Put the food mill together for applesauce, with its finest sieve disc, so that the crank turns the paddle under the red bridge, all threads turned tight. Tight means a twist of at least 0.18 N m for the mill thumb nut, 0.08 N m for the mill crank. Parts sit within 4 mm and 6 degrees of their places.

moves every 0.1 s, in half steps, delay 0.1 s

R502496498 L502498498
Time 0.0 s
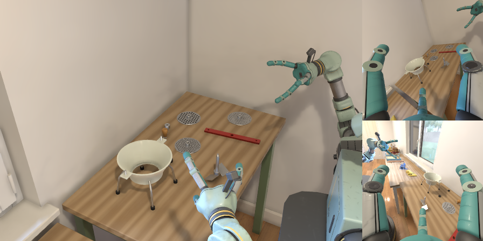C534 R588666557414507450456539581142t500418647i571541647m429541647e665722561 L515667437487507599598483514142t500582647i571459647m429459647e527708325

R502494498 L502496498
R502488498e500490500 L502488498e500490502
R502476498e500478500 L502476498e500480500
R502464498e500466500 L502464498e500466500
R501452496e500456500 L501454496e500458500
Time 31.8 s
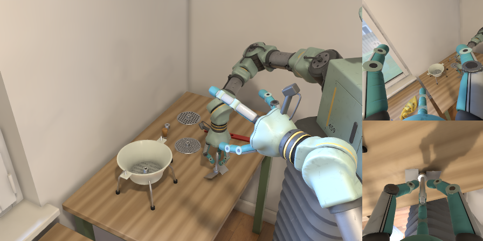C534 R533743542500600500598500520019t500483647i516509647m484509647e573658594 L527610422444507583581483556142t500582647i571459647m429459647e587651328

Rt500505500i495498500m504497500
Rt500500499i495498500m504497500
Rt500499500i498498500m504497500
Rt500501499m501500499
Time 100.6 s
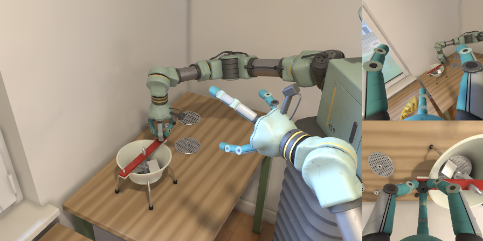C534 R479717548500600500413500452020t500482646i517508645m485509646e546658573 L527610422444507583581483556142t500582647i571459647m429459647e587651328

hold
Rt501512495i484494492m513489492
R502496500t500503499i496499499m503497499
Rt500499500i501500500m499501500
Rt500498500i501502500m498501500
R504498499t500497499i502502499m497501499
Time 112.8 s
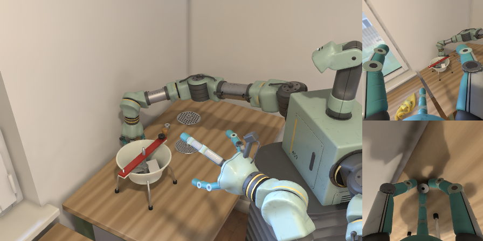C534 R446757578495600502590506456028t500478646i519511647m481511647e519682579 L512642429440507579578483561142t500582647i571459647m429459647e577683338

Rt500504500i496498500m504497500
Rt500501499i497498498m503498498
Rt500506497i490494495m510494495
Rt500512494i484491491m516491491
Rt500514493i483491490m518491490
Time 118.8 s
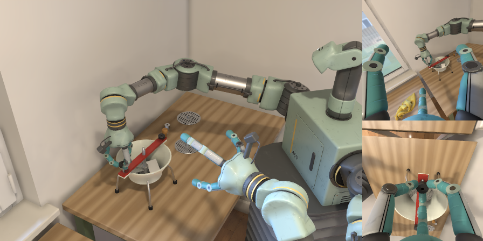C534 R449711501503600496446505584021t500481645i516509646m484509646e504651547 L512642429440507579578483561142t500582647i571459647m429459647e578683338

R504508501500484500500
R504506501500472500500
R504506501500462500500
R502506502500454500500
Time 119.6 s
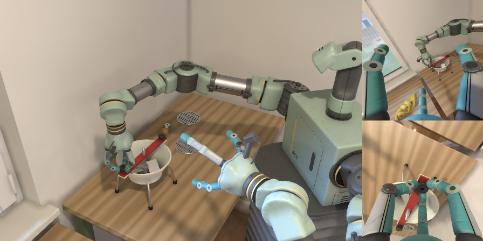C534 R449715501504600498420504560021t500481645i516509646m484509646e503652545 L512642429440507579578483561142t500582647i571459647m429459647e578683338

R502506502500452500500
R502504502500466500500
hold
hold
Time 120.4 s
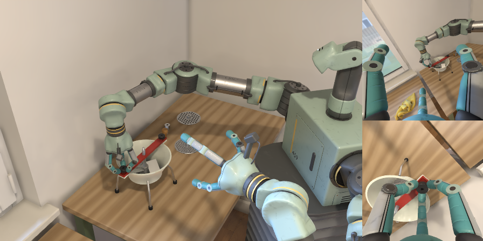C534 R449716501505600499406505534021t500481645i515510646m483508646e503652544 L512642429440507579578483561142t500582647i571459647m429459647e578683338

R505500503500620500500i481486488
R504500501500630500500i479488488m521488487e500522510
R504500501500634502500i479490488
R502500502500632502500
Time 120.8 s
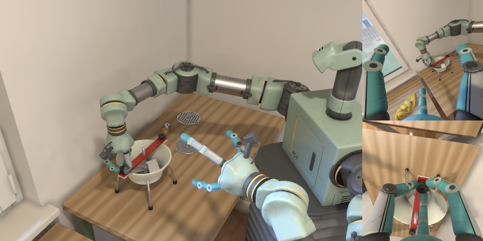C534 R449716501503600497447504585021t500481645i518506646m486511646e503654546 L512642429440507579578483561142t500582647i571459647m429459647e578683338

R502500502500632500500i477492487m519485487
R502500502498632500500
R502500502498634500500
R504500501500632500500
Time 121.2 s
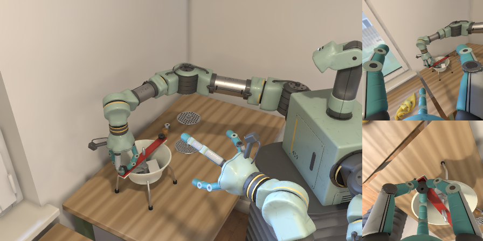C534 R449716501500600496522504597021t500481645i517507646m485510646e503656549 L512642429440507579578483561142t500582647i571459647m429459647e578683338

R502500502500632500500
R502500502500632500500
R502500502500632500500e497526494
R502500502500632500500i477491488m519485487
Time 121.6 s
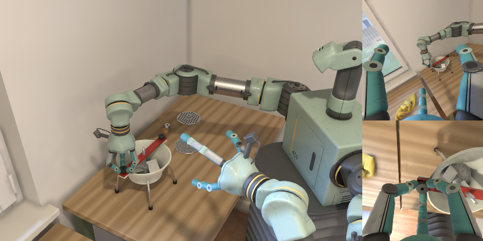C534 R449716501497600497584504554021t500481645i517507646m485510646e504658550 L512642429440507579578483561142t500582647i571459647m429459647e578683338

R502500502500632500500
R502500502500634500500
R502500500500634500500
R502500500500632500500
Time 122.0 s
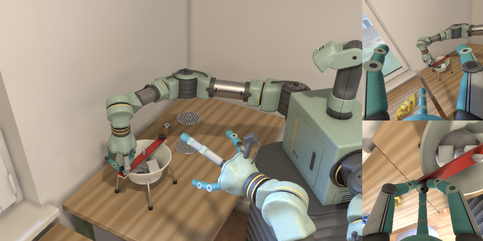C534 R449716501496600500598504479021t500481645i516508646m485509646e503662550 L512642429439507579578483561142t500582647i571459647m429459647e578683338

R502500502500632500500
R502500502500632500500
R502500502500632500500
R502500502500632500500
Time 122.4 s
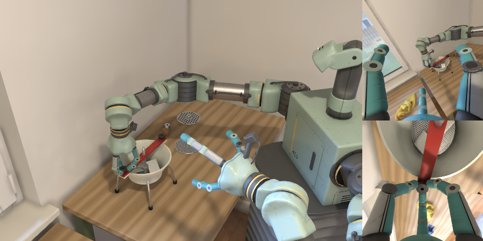C534 R449716501497600503555504416021t500481645i516508646m485509646e503664547 L512642429440507579578483561142t500582647i571459647m429459647e578683338

R502500502500632500500
R502500502500632500500
R502502502500632500500e495504481
R502500502500632500500
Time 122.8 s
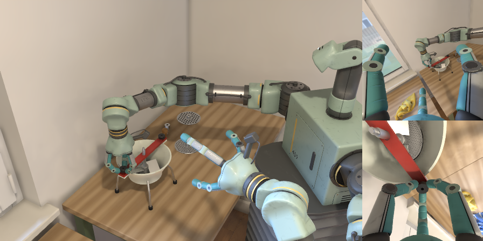C534 R449716501500600504480504402020t500481645i516508646m485509646e502666545 L512642429440507579578483561142t500582647i571459647m429459647e578683338

R502500502500632500500
R503500504500626500500i477492487m519485487
R503502504500590500500
hold
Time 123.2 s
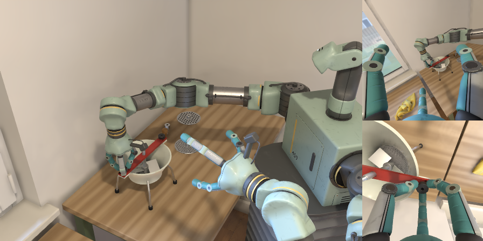C534 R449716501503600503418504442021t500481645i516509646m484509646e502667543 L512642429440507579578483561142t500582647i571459647m429459647e577683338

R502500502
hold
hold
R502500502498498500500t500513494i484493491m515489491
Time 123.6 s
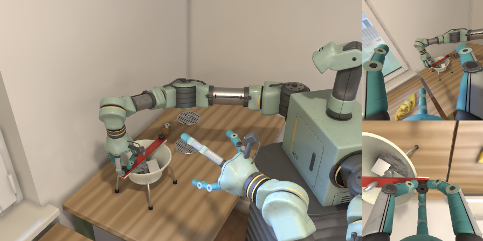C534 R449716501503600503412504453021t500481645i515509645m484508646e502668543 L512642429440507579578483561142t500582647i571459647m429459647e577683338

R502500502498494500500t500504499i494497498m505496498
R503500504500490500500t500499500i501500500m499500500
R502500502500480500500t500498500i501501500m499501500
R502500502500446500500t500497500i502502500m498501500
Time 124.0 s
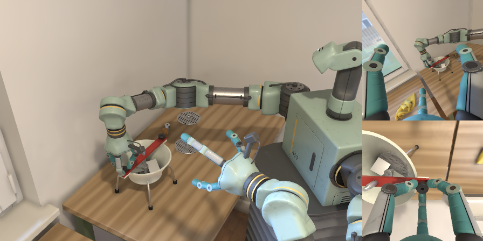C534 R449716501503600503413504451024t500480646i518509646m482509646e502668543 L512642429440507579578483561142t500582647i571459647m429459647e577683338

R504500501500408500500m498501500
R504498501500380500500
R504496501500372500500i502501500m498501500
R504496501500370500500i502501500m498501500
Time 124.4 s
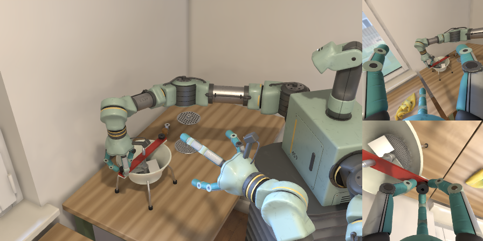C534 R449717501502600504450504414028t500477646i519511646m480510646e502666544 L512642429440507579578483561142t500582647i571459647m429459647e577683338

R504496501500370500500t500499500i502501500m498502500
R504496501500368500500t500498500i502501500
R502498502500370500500
R502496502500370500500
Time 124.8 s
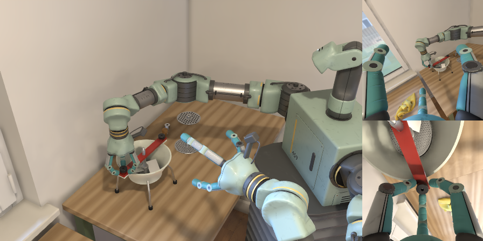C534 R449717501498600504524505403033t500476646i521512646m479512646e502663546 L512642429440507579578483561142t500582647i571459647m429459647e577683338

R505498503500370500500
R505496503500368500500
R503498504500368500500
R503498504500370500500
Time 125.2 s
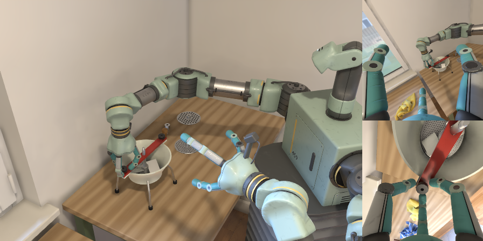C534 R449717501496600502585504447034t500475646i522512646m478512646e503660548 L512642429440507579578483561142t500582647i571459647m429459647e577683338

R502498502500370500500
R502496502500370500500t500499501
R502498502500368500500
R502496502500368500500
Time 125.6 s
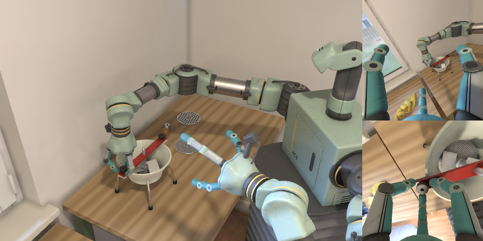C534 R449717501496600499598504521034t500474647i522512646m478512646e504658550 L512642429440507579578483561142t500582647i571459647m429459647e577683338

R503498504500370500500
R502498502500370500500
R502498502498370500500
R500496502498368500500
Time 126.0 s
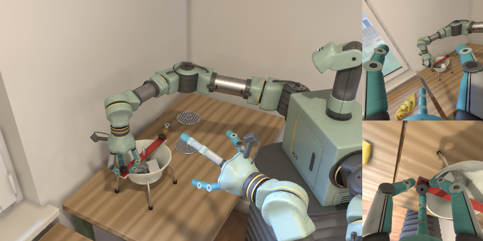C534 R449717501498600497555504583034t500474647i522512646m478512646e504655550 L512642429440507579578483561142t500582647i571459647m429459647e577683338

R500496502500368500500
R500498502500368500500
R502498500500370500500
R502496500500370500500
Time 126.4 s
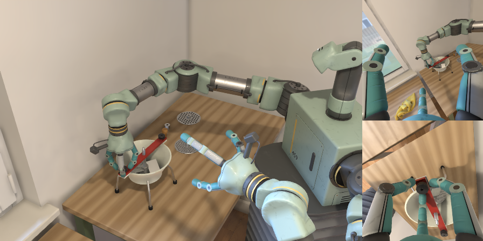C534 R449717501502600496481504598034t500474647i522512646m478512646e504653548 L512642429440507579578483561142t500582647i571459647m429459647e577683338

R502496500500370500500
R502496500500368500500
R502498502500376500500
R502498502500412500500
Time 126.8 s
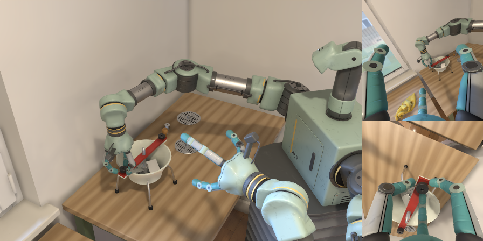C534 R449716501504600498418504557034t500474647i522512646m478512646e503651545 L512642429440507579578483561142t500582647i571459647m429459647e577683338

R502498502500452500500
hold
hold
hold
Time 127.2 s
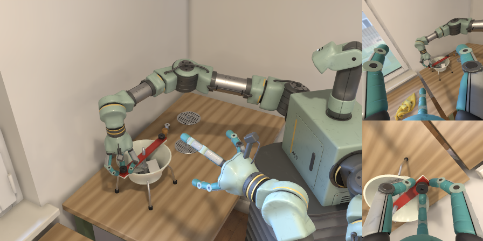C534 R449717501505600499405504530034t500474647i522512646m478512646e503650543 L512642429440507579578483561142t500582647i571459647m429459647e577683338

hold
R504494501501504504500t500506500i497498501m504498501
R506492501501504508500e502506512
R506492501501506508500t500506499i496498500m504498500
R506494501501506506500t500506500i495497500m505497500
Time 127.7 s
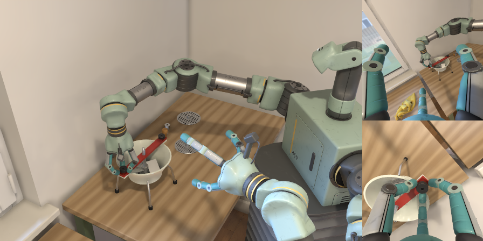C534 R449716501502600500405502532027t500479647i519511647m481511647e503650544 L512642429440507579578483561142t500582647i571459647m429459647e578683338

R502498502500508502500t500506500i495497500m505497500
R502498502500516502500t500501499i498499499m502498499
R502498502500550500500t500507495i490495494m510494494
R502498502498588500500t500515492i482490489m518489488
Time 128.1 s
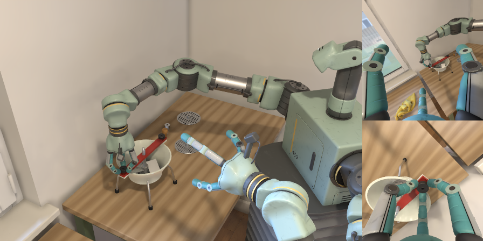C534 R449716501500600500408500539023t500481647i518509647m483510648e503651546 L512642429439507579578483561142t500582647i571459647m429459647e578683338

R502498502498614500500t500519490i477488486m523486485
R502496502500624500500t500518491m522487486
R502496502500628500500
R502496502500630500500
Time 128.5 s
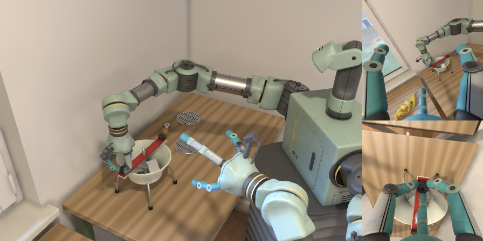C534 R449716501500600500449500586020t500482646i516509646m484509646e503652547 L512642429440507579578483561142t500582647i571459647m429459647e578683338

R502496502500630502500
R502496502500630500500
R502496502500630500500
R502496502500630500500
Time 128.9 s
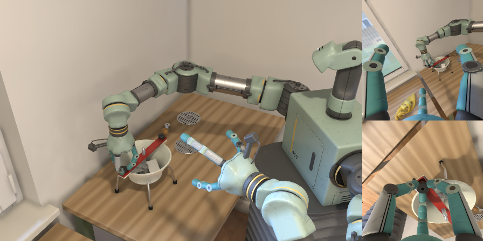C534 R449716501500600500523500597020t500482646i516509646m484509646e503654547 L512642429440507579578483561142t500582647i571459647m429459647e578683338

R504496501500628500500
R505496503500628500500
R505496503500630500500
R504496501500630500500e497524494
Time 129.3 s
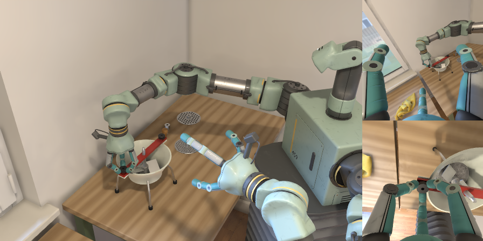C534 R449716501500600500584500555020t500482646i516509646m484509646e503655547 L512642429440507579578483561142t500582647i571459647m429459647e578683338

R504496501500630500500
R504496501500624500500
R504496501500602500500
R504496501500574500500
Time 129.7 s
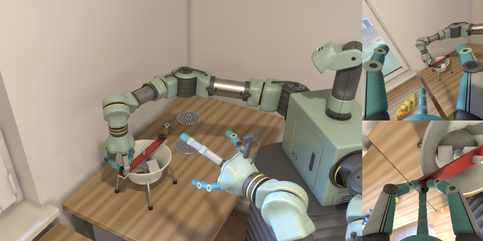C534 R449716501500600500599500483020t500482646i516509646m484509646e503659548 L512642429440507579578483561142t500582647i571459647m429459647e578683338

R504496501500554500500
R504496501500544500500
R504496501500542500500
R504496501500548500500
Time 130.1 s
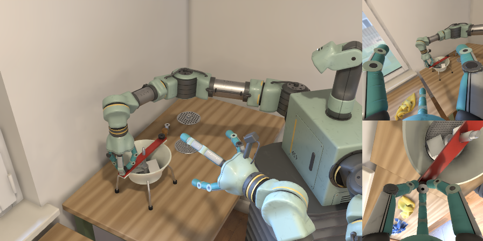C534 R449716501500600500587500451020t500482646i516509646m484509646e503660547 L512642429440507579578483561142t500582647i571459647m429459647e578683338

R504496501500572500500
R504496501500598500500
R504496501500618500500
R504496501500626500500i479488487m521486487
